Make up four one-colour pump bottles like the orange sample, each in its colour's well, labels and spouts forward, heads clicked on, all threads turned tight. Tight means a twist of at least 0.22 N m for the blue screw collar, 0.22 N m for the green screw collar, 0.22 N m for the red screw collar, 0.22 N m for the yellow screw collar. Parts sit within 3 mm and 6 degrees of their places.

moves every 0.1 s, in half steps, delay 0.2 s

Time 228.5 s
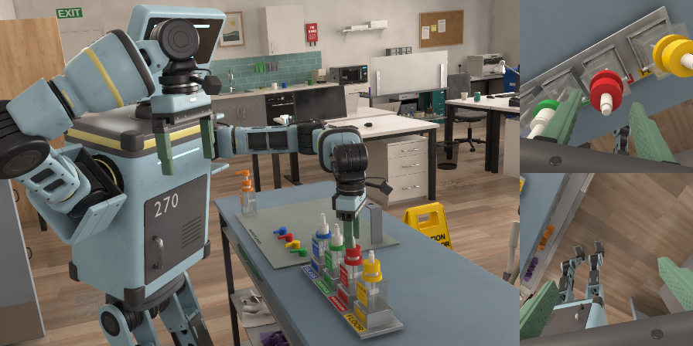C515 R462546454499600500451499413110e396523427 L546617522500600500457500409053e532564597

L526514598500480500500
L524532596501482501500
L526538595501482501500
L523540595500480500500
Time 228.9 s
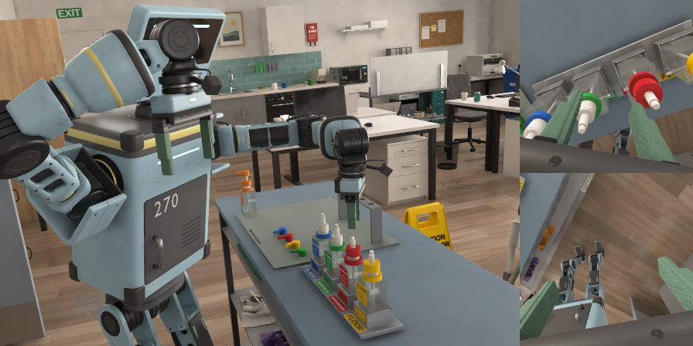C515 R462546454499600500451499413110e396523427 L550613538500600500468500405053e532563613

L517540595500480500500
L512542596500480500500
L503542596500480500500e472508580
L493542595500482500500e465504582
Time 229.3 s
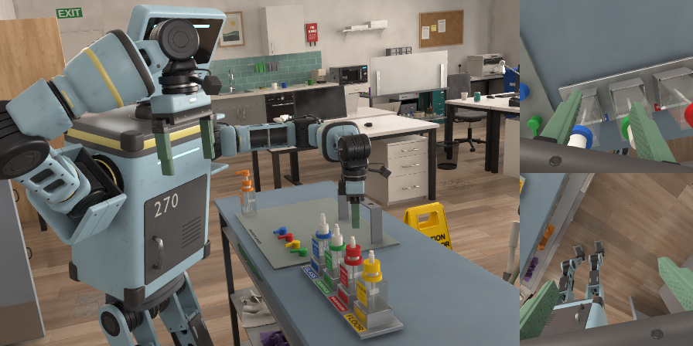C515 R462546454499600500451499413110e396523427 L555621559500600500482500402053e529567632

L485542593500482500500
L475540592500480500500
L466544593501480501500
L462540589500480500500
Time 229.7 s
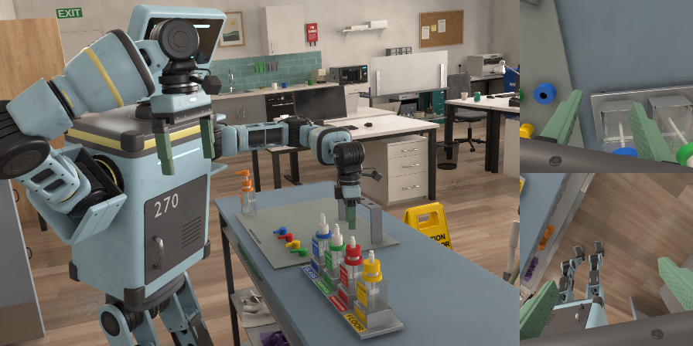C515 R462546454500600500451499413110e396523427 L555631580500600500497500400053e522569650

L456540586500480500500
L454540585500482500500
L454540585501482501500
L457540579501482501500
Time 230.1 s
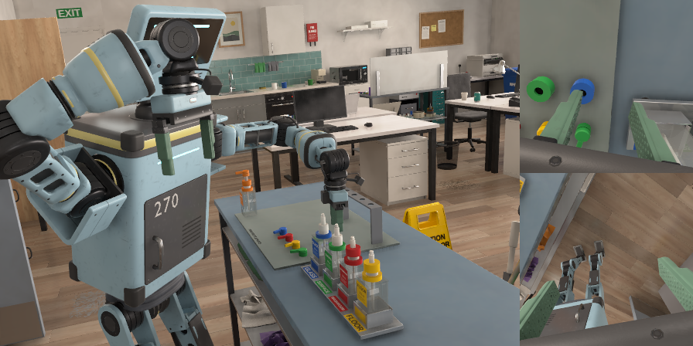C515 R462546454499600500451499413110e396523427 L546640600500600500512500401053e510570666

L462538570500484500500
L472532553500488500500
L482524532500492500500
L492512515
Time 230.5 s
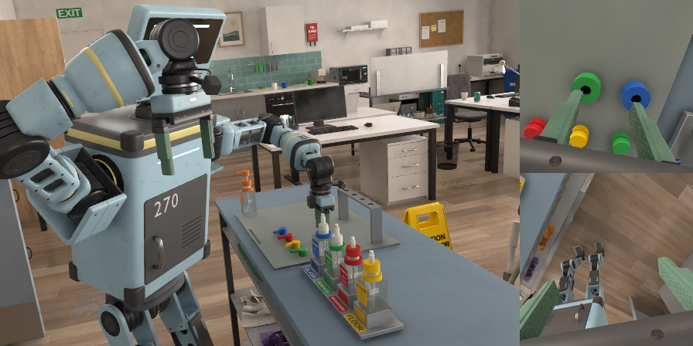C515 R462546454499600500451499413110e396523427 L537649617500600500525500403053e497568678

L499504504
hold
L500500500
hold
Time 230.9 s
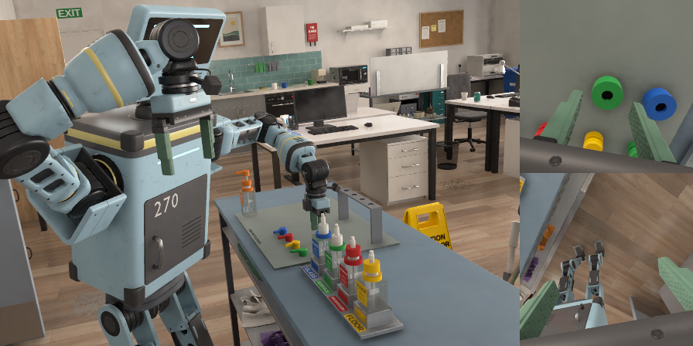C515 R462546454499600500451499413110e396523427 L535652622500600500528500404053e494567680

hold
L503516500
L506534500
L504542501
L501536501500502500500
L500522500
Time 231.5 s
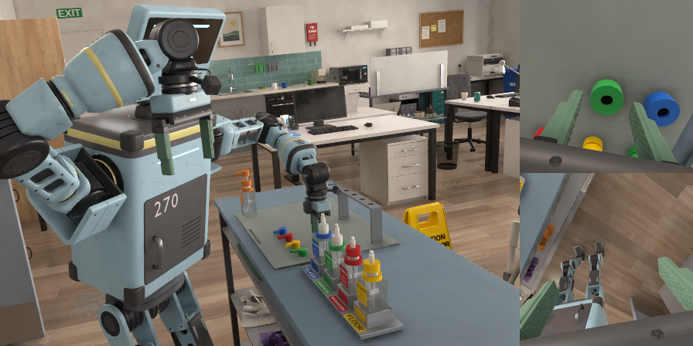C515 R461546454499600500451499413110e396523427 L535656622500600500528500404053e495568679

hold
L500500500
hold
hold
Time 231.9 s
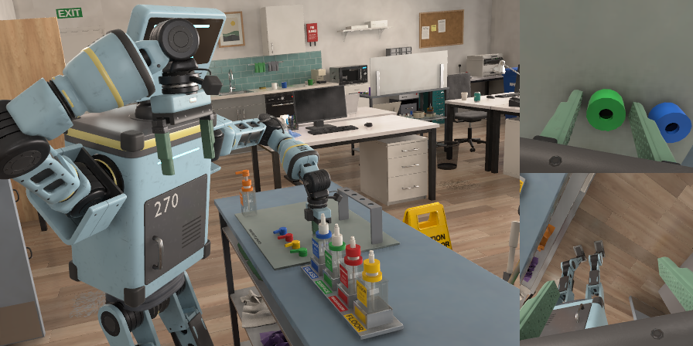C515 R462546454499600500451499413110e396523427 L536661622500600500528500404053e497569677

L500500500500500500460
L500500500500500500460
L500500500500500500460
L500500500500500500461
L500498500
L500488500
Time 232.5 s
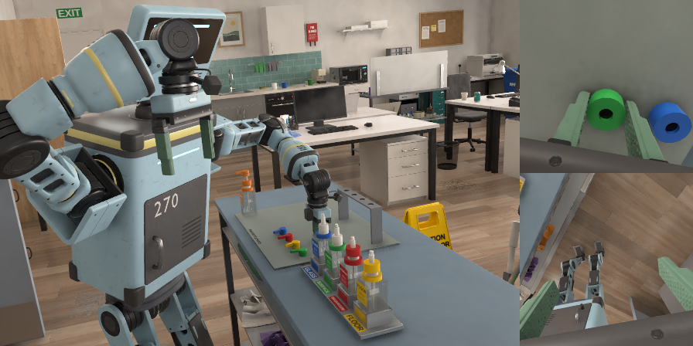C515 R462546454499600500451499413110e396523427 L536661622500600500528500404037e497569678

L501474496500494500500
L509458484500468500500
L515446471501440501500
L523444453501420501500
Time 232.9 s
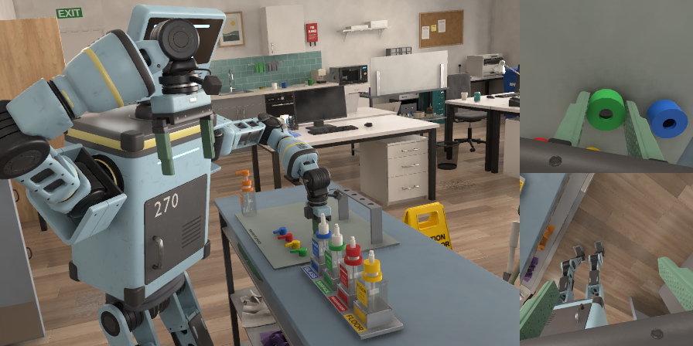C515 R462546454499600500451499413110e396523427 L536658622500600500529500404037e496569678

L530446441501410499500
L533452436501406499500e546502463
L534456431500406500500
L537458431500406500500
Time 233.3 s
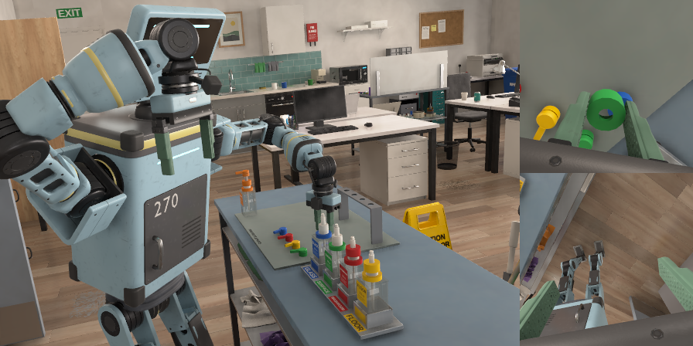C515 R462546454499600500451499413110e396523427 L540646612500600500576500435037e501569675

L535460430501404499500
L529460427501404499500
L525460426501404499500
L518458425500404500500e542490441
